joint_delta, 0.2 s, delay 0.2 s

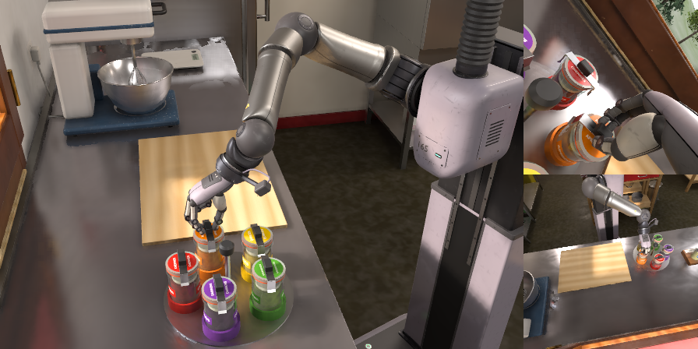R joints 121 24 48 88 -98 -57 86, 610 -94 984, 0 0 -100, 94 -34 0, 13, tips 12 26 105, 20 51 105, 5 52 105, -8 36 47. Torso joints 768. Base. Camera 964 690 1658, -44 -72 -55, -85 52 0

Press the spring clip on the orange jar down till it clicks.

R509502504499510494490504t500498500i500502500m500502500r500499504 B500500500
